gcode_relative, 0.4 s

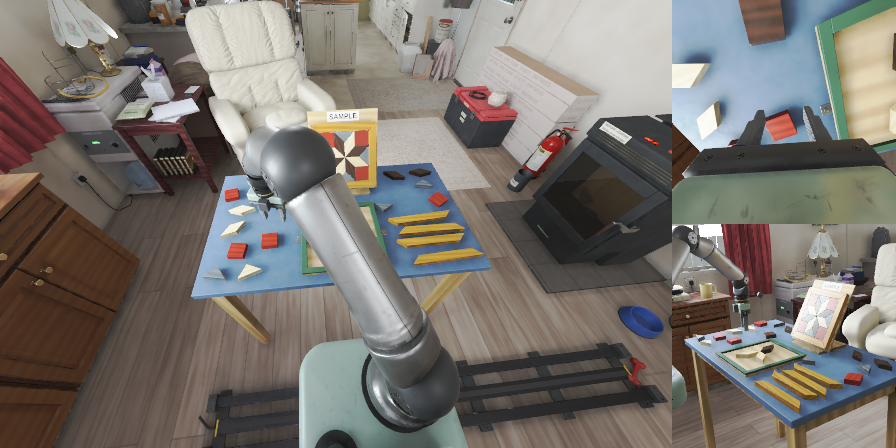R 546 300 77, 1 0 -100, -27 -96 0, 54. Base. Camera 8 142 688, 62 -6 -78, -10 -99 0

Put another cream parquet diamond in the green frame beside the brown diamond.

G91 G1 X4.6 Y108.6 Z-3.1 A0.0 B0.2 C-8.3 S54.4
